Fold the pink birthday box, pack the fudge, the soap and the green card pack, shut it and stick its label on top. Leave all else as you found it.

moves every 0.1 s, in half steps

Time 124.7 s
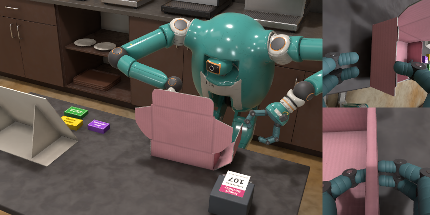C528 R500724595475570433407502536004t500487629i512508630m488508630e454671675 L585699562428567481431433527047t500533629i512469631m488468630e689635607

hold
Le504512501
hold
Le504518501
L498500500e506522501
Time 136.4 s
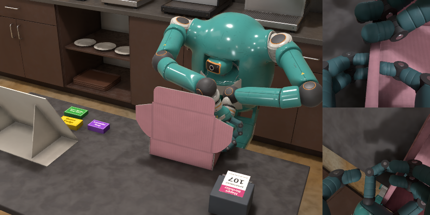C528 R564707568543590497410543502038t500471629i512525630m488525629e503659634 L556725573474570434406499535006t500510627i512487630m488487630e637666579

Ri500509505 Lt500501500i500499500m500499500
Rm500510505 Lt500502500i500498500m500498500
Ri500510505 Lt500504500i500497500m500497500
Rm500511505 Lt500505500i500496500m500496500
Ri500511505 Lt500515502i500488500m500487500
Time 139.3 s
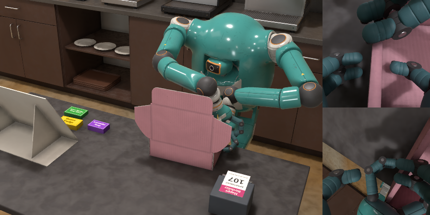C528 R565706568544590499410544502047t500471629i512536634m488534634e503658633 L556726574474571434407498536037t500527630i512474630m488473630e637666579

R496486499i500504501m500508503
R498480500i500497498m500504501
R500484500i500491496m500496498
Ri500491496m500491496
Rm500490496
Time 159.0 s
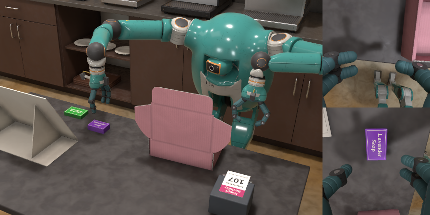C528 R438699619500600500540500592075t500454646i512545646m488545647e445644693 L583697578487596477407497537053t500536632i512466634m488466634e665638587

hold
hold
R496524499500502500500e500500498
R494550499
R494572499500504502500
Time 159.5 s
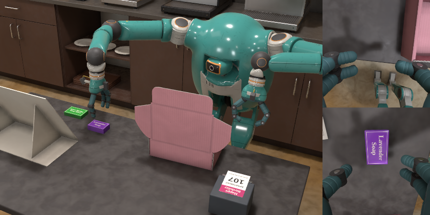C528 R438706619500600500541500591075t500454646i512545646m488545647e445645693 L583697578487596477407497537053t500536632i512466634m488466634e665638587

R494584499500506502500
R496578499
R498564500t500503500i500497500m500497500
R500546500
R500532502m500498500
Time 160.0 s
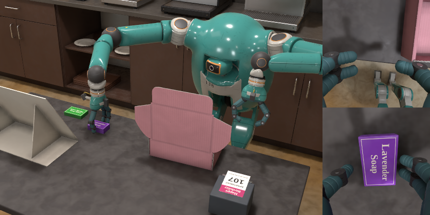C528 R437724619500600500544500590070t500456646i512543646m488543647e445653691 L583697578487596477407496537053t500536632i512466634m488466634e665638587

R500518500t500503500i500497500m500497500
Rt500501500i500499500m500499500
hold
Rt500504500i500496500m500496500
Rt500505500i500495500m500495500
Rt500505500i500495500m500495500
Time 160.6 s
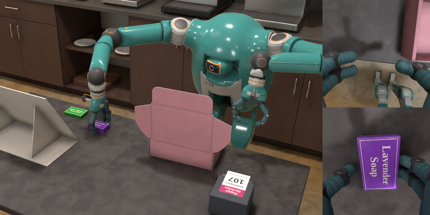C528 R437725619500600500544500590062t500460646i512539647m488539647e445654691 L583697578487596477407497537053t500536632i512466634m488466634e665638587

Rt500505500i500495500m500495500
Rt500505500i500495500m500495500
Rt500505500i500495500m500495500
Rt500505500i500495500m500495500
Rt500505500i500495500m500495500
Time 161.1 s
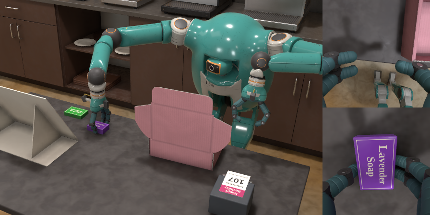C528 R437725619500600500544500590049t500467646i512533647m488532647e445654691 L583697578487596477407497537053t500536632i512466634m488466634e665638587

Rt500502500i500498500m500499500
Rt500506498i500496499m500496499
Rt500510497i500493498m500493498
Rt500511497
Rt500511498i500492499m500492499
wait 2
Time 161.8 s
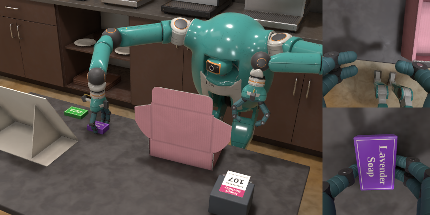C528 R437725619500600500544500590048t500468645i512533647m488532647e445654691 L583697578487596477407497537053t500536632i512466634m488466634e665638587

hold
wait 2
R500482500
R500460500
R500440500
R500432500
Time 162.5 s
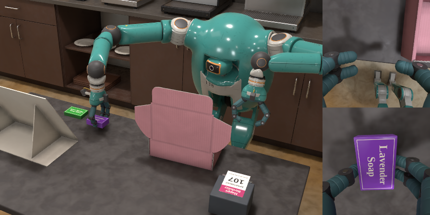C528 R437716619499600500544500590048t500468645i512533647m488532647e445651692 L583697578487596477407497537053t500536632i512466634m488466634e665638587

R500438500
R502450498
R511464495500494500500
R526470489500488500500
R547470480500478500500
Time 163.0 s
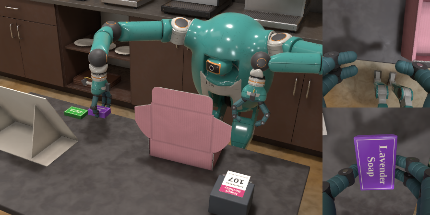C528 R441704617499600500538500593048t500468645i512533647m488532647e445646692 L583697578487596477407497537053t500536632i512466634m488466634e665638587

R569466471500468500500
R583472467502462498500
R594480462500458498500
R598490461500454500500e519496450
R600496459500452500500
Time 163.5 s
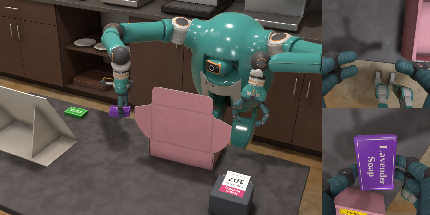C528 R465699608499600500499500600048t500468645i512533647m488532647e448645682 L583696578487596477407497537053t500536632i512466634m488466634e665638587

R600498459500454500500
R600498461500454498500
R598496461500454498500
R600496459500454500500
R600496459500454500500
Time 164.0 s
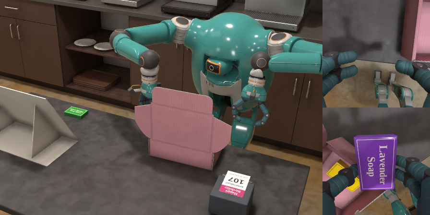C528 R492698597500600500457500590048t500468645i512533647m488532647e458646664 L583697578487596477407497537053t500536632i512466634m488466634e665638587

R600496461500452500500
R600498461500452500500
R600498461498454500500
R600496459498454498500
R600496461500454498500
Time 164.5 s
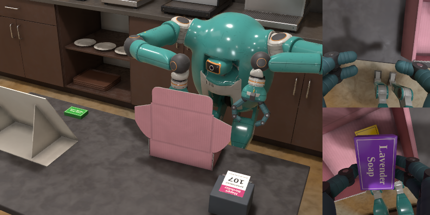C528 R520697586500600500422500562048t500468645i512533647m488532647e474647647 L583697578487596477407497537053t500536632i512466634m488466634e665638587

R594496462500456500500
R585498467500460500500
R566498475500470500500
R543498484498480500500
R519498491498490500500
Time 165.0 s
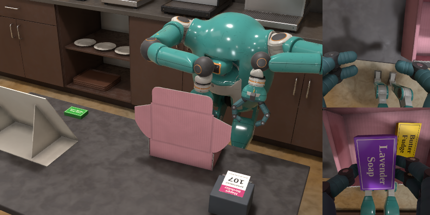C528 R538697579500600500407500537048t500468645i512533647m488532647e491646637 L583697578487596477407497537053t500536632i512466634m488466634e665637587

R506498497
hold
hold
R498530498496498501500
R499562496492494503500
R498580498494494503500
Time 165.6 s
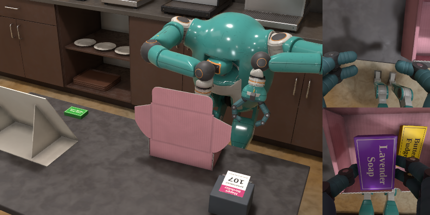C528 R538704578499600497406500535048t500468645i512533647m488532647e491649637 L583697578487596477407496537053t500536632i512466634m488466634e665638587

R498580498
R500576500498500500500
R500568500498500500500
R500548502
R500530500t500507499i500493499m500494499
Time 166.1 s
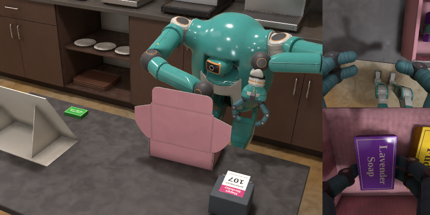C528 R538722578498600495406500534048t500468645i512533647m488532647e491659638 L583697578487596477407497537053t500536632i512466634m488466634e665638587

R500512500t500502500i500498500m500498500
R500504500t500499500i500501500m500501500
Rt500498500i500502500m500502500
Rt500497500i500504500m500504500
Rt500496500i500505500m500505500
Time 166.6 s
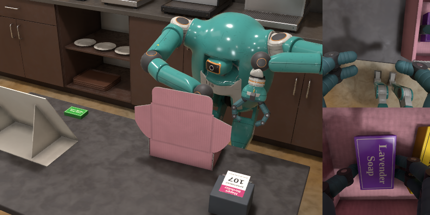C528 R538724578498600495406500534053t500465646i512535647m488534647e492660638 L583697578487596477407497537053t500536632i512466634m488466634e665637587

Rt500493500i500506500m500507500
hold
Rm500505500
hold
hold
hold
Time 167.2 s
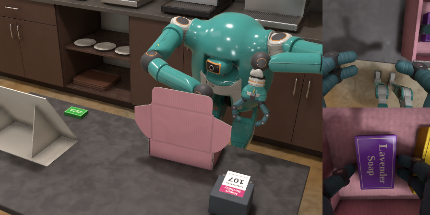C528 R538724578498600495406500534066t500458646i512541647m488541647e492660638 L583697578487596477407497537053t500536632i512466634m488466634e665638587

hold
hold
hold
Rm500502499
hold
hold
Rm500501500
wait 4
Rm500500501
hold
hold
R500480500m500499500
R500458500
R500438500m500499500
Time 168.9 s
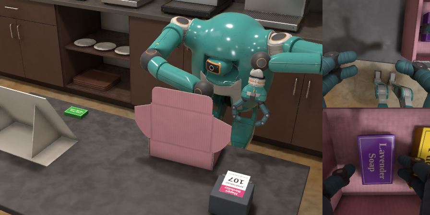C528 R538720578498600495406500534066t500458646i512541647m488541647e491658638 L583697578487596477407497537053t500536632i512466634m488466634e665637587

R500426500
R500422498
R498430502t500496500i500504500m500504500
R485456508502506500500t500492500i500508500m500508500
R467484518502512500500
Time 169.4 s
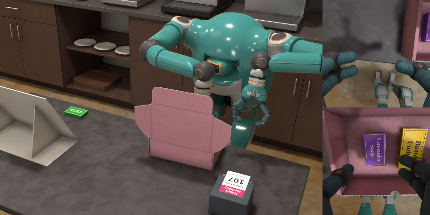C528 R537702578498600495406500535070t500456646i512542647m488543647e489648638 L583697578487596477407496537053t500536632i512466634m488466634e665637587

R445498531500520498500
R426500542500528498500
R413500549500532498500t500499500
R408500552500534500500
R406498552502536500500
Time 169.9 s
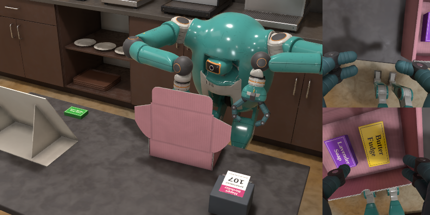C528 R516702590498600495419501558081t500450646i512548647m488549647e471649650 L583697578487596477407496537053t500536632i512466634m488466634e665637587

R406498552502536498500
R404498552502534498500e436490572
R406500552502534498500
R406498552500534500500
R406498552500534500500
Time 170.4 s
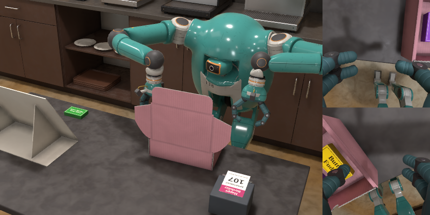C528 R490701604498600497442501582081t500450646i512548647m488549647e454647670 L583697578487596477407496537053t500536632i512466634m488466634e665638587

R404498552502534498500
R404498552502536498500
R404498552502536500500
R406498552500534500500
R406498552500534498500
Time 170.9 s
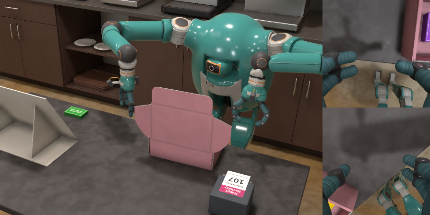C528 R465700618498600498472501596081t500450646i512548647m488549647e445644691 L583697578487596477407496537053t500536632i512466634m488466634e665638587

R404498552502534498500e489478567
R404498552502534500500e492482557
R404500552500534500500e494486556
R404504554500536498500
R402494551500536500500 L498494500500500500500
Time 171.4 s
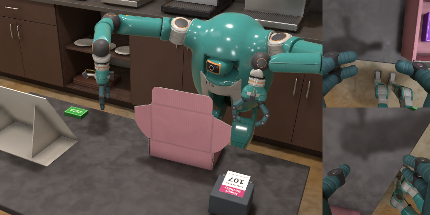C528 R438700633499600499505501600081t500450646i512548647m488549647e443640707 L583696578487596477407496537053t500536632i512466634m488466634e665637587

R404500554502534500500 L500502500
R404498552502534500500
R409498548500532500500
R417498545500530500500
R437498536502524500500
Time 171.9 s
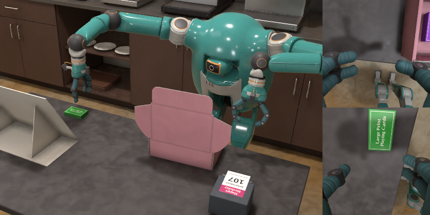C528 R413699646500600499535500594081t500450646i512548647m488549647e443639714 L583697578487596477407497537053t500536632i512466634m488466634e665638587

R456500524502516500500
R478500511
R494500503500502502500
hold
hold
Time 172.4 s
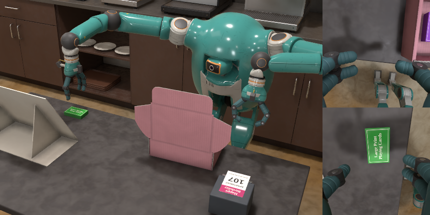C528 R407699649500600500542500591081t500450646i512548647m488549647e443640715 L583697578487596477407497537053t500536632i512466634m488466634e665638587

R500524500
R500550500
R502574502
R502584502
R500578500e497520490
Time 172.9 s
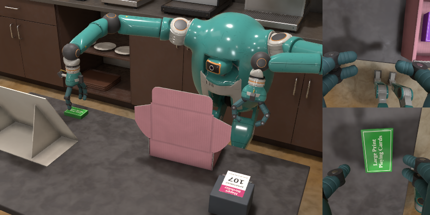C528 R407714650500600500542500591081t500450646i512548647m488549647e443644714 L583697578487596477407497537053t500536632i512466634m488466634e665638587

R500562500t500502500i500498500m500498500
R500546500t500504500
R500534502t500502500
R500518502t500504500i500497500m500497500
R500506500t500500499i500499500m500499500
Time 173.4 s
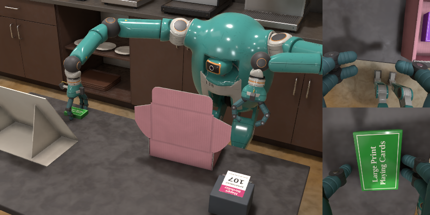C528 R407725650500600500542500591077t500453646i512546647m488547647e442648712 L583697578487596477407497537053t500536632i512466634m488466634e665638587

Rt500502500i500497500m500497500 L500500500
Rt500506500i500494500m500493500
Rt500513499i500490499m500489499
Rt500516498i500487499m500486499
Rt500516498i500486499m500486499
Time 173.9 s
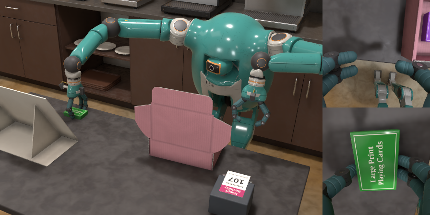C528 R407725650500600500542500591057t500464645i512537646m488538646e442648712 L583697578487597477407497537053t500536632i512466634m488466634e665638587

Rt500515497i500486498m500486498
Ri500486498
Rt500515497i500486498m500487498
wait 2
R500484498
R500462498
R498440498
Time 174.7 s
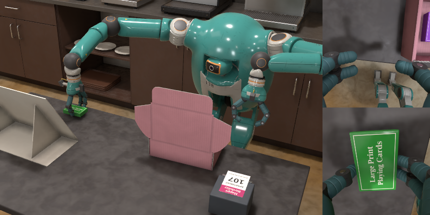C528 R407722649500600500542500591055t500464645i512536646m488536646e442646713 L582697578487597477407497537053t500536632i512466634m488466634e665638587

R500432500
R500438500
R502450500
R511464493500496500500
R522470487500492500500
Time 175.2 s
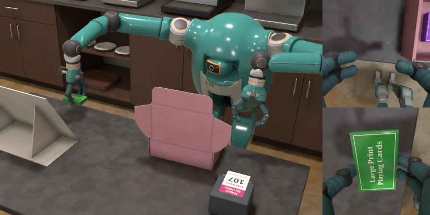C528 R409707649500600500540500592055t500464645i512536646m488536646e443641715 L583697578487596477407497537053t500536632i512466634m488466634e665638587

R542468475502484500500
R559464466500478500500
R574470458500472498500
R583480455500468498500
R590490450500466500500
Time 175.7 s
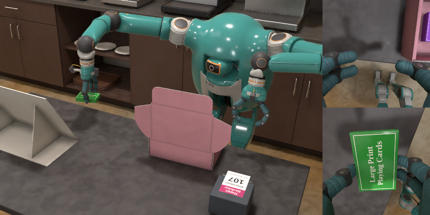C528 R428699638500600500517500599055t500464645i512536646m488536646e443640712 L583697578487597477407497537053t500536632i512466634m488466634e665638587

R592496450500464500500
R592498448500464498500e502502458
R592498448500464498500
R592498448500464500500
R592498450500466500500
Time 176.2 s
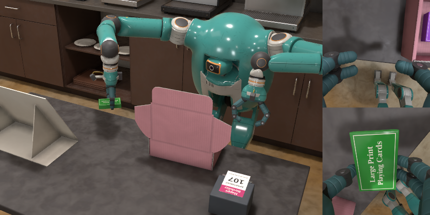C528 R450699626499600500486500599055t500464645i512536646m488536646e444641700 L583697578487597477407497537053t500536632i512466634m488466634e665638587

R592496450500466498500
R592496450500464498500
R592498450500464500500
R592498450498464500500
R592498450498464498500e530504427
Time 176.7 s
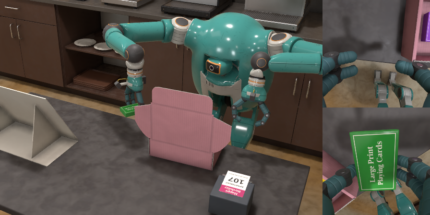C528 R478698611500600500451500587055t500464645i512536646m488536646e448645681 L583697578487597477407497537053t500536632i512466634m488466634e665638587

R592498450500466498500e537500424
R592498450500466500500
R592498450500464500500
R592496448498464500500
R592498450498466500500
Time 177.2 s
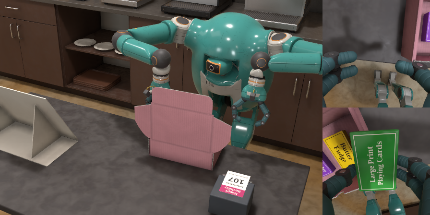C528 R503698597500600500425500566055t500464645i512536646m488536646e460646661 L583697578487597477407497537053t500536632i512466634m488466634e665638587

R592498450500466500500
R589498452500466500500
R585496453498466500500
R576496458498470500500
R559498468500478500500
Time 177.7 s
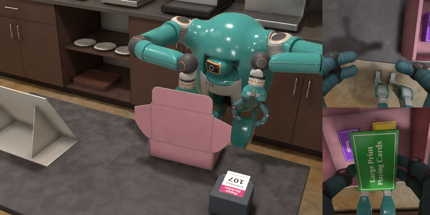C528 R525697585500600500409500541055t500464645i512536646m488536646e479646644 L583697578487597477407497537053t500536632i512466634m488466634e665638587

R539500479500484500500
R519500491
R506498497498498500500
hold
hold
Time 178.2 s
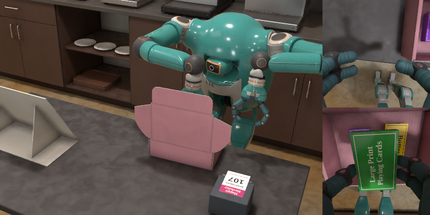C528 R529697583500600500407500536055t500464645i512536646m488536646e484646641 L583697578487596477407497537053t500536632i512466634m488466634e665638587

R496522497496500501500
R494548497494502501500
R494566497494502501500
R496570497
R500564500498500502500
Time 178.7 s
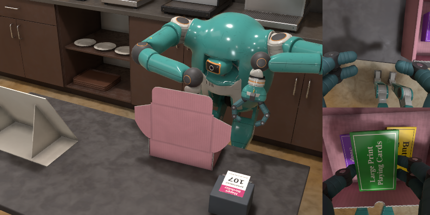C528 R528711582499600496407500537055t500464645i512536646m488536646e482653642 L583697578487597477407497537053t500536632i512466634m488466634e665638587

R500550500
R500534500
R500522500t500512498i500490499m500491499
R500512500t500504500i500497500m500497500
Rt500499500i500501500m500501500
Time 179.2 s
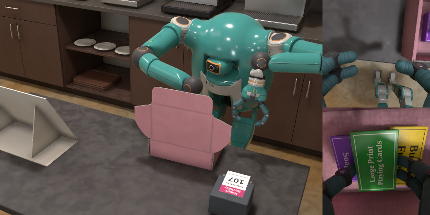C528 R528719582498600495407500537056t500464645i512536647m488536646e483657642 L583697578487596477407497537053t500536632i512466634m488466634e665638587

Rt500498500i500502500m500502500
Rt500497500i500503500m500503500
Rt500496500i500504500m500504500
Rt500493500i500506500m500507500
Rm500505500
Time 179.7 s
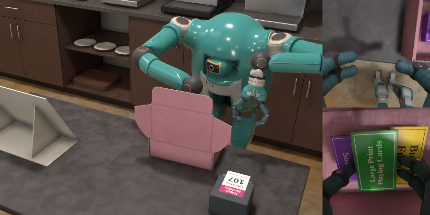C528 R528719582498600495407500537069t500457645i512542647m488542646e483657642 L583697578487596477407497537053t500536632i512466634m488466634e665638587

hold
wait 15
Lt500501502i500498502m500498502
Lt500509507i500489508m500489508
Lt500524513i500476513m500475513
Lt500531511i500467510m500467510
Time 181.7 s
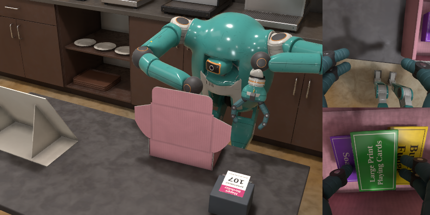C528 R528719582498600495407500537072t500455645i512544647m488544646e483657642 L583697578487596477407497537089t500552644i512447645m488447645e665638587

Lt500526505i500473504m500473504
Lt500516500
Lt500508499
hold
hold
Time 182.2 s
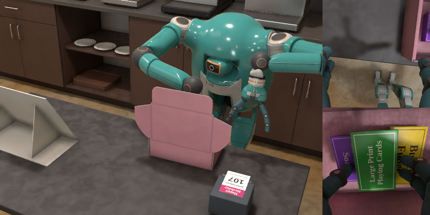C528 R528719582498600495407500537072t500455645i512544647m488544646e483657642 L583697578487596477407497537126t500575645i512426646m488426647e665638587

R498484500 L497494495506494503500t500489500i500509500m500509500
R496466499 L491486489515488506500t500488500i500512500m500512500
R498452500 L487476478525480511500t500489500i500511500m500511500
R500446500 L482470471532474514500t500492500i500511500m500511500
R500442498 L478464467536470515500t500494500i500511500m500511500
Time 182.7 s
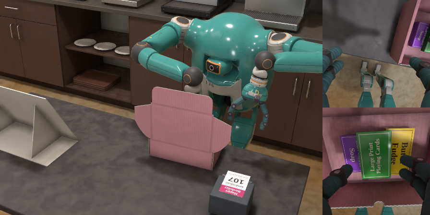C528 R528707582498600495407500537073t500455645i512544647m488544646e482652642 L579691573481598495403482519101t500560646i512442647m488442647e665637587

R498448502t500505500i500496500m500496500 L477460465540468518500t500495500i500511500m500511500
R488466513496500501500t500513500i500488500m500488500 L477460465542468518500t500494500i500511500m500511500
R478486529487500504500i500488500m500488500 L479462465542468518500t500493500i500511500m500511500
R459494549477500509500t500512500i500488500m500488500 L476462466540466518500t500492500i500511500m500511500
R445494565470500512500t500511500i500488500m500488500 L476462466540466518500t500492500i500512500m500511500
